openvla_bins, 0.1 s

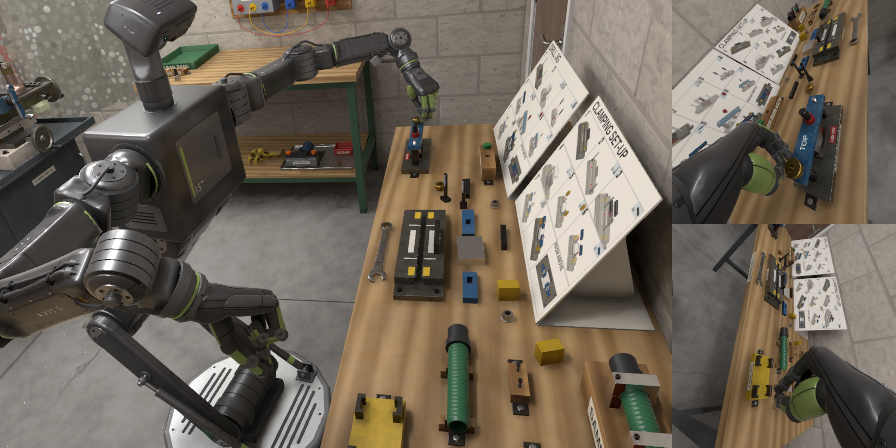R -90 178 671, 37 90 22, 69 -43 59, 0, tips 14 37 123, 19 48 125, 6 44 68, -10 41 60, -22 40 55. L 249 -317 1544, 12 84 53, -52 -40 75, 0, tips 6 -50 118, 23 -62 125, 6 -59 125, -10 -43 56, -22 -42 51. Base. Camera 703, -12 -83 -54

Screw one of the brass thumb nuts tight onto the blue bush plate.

128 128 128 128 128 128 0 128 128 128 128 128 128 128 128 128 128 128 128 128 128 128 128 128 128 128 127 128 35 127 134 129 129 124 128 128 123 129 128 129 131 128 129 130 128 128 128
